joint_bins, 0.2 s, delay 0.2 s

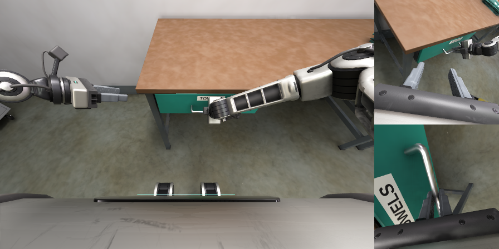R joints 83 26 -126 100 -148 56 17, 494 -113 680, 57 0 -82, -82 0 -57, 12. L joints 72 89 -87 126 -72 27 -19, 410 223 884, 49 -66 -57, -69 -69 20, 53. Torso joints 319. Base. Head 0 58. Camera 109 0 1178, 53 0 -85, 0 -100 0

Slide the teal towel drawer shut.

131 130 129 134 129 131 128 62 128 128 128 128 128 128 128 124 128 128 128 128 128 128
